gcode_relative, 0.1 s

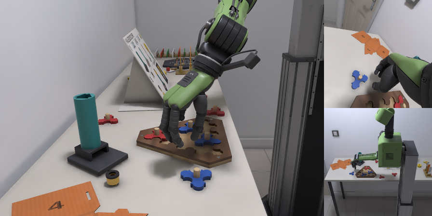R 452 -485 80, -2 0 -100, 54 -84 -1, 23, tips 15 28 124, 24 66 125, 7 66 125, -10 41 66. Base. Camera 985 -464 344, -93 -12 -35, -11 99 -4

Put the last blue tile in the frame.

G91 G1 X8.8 Y5.2 Z-0.3 A0.2 B0.3 C1.1 S23.2
